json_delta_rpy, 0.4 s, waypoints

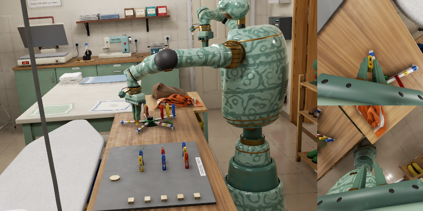R 299 -159 329, 0 0 -100, 0 -100 0, 21. L 478 365 87, -1 1 -100, 89 -45 -2, 12. Base. Camera -371 1798 598, 44 -86 -27, -90 -44 -7

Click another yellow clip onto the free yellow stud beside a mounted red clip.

{"right": {"position": {"x": 0.0, "y": -0.2, "z": -0.1}, "rotation": {"roll": 0.1, "pitch": 0.1, "yaw": 0.0}}, "left": {"position": {"x": 76.9, "y": -75.4, "z": -0.6}, "rotation": {"roll": 0.1, "pitch": -0.4, "yaw": -17.4}, "grip": 0.00}, "base": {"forward": 0.0, "left": -0.1, "turn_left": 0.0}}
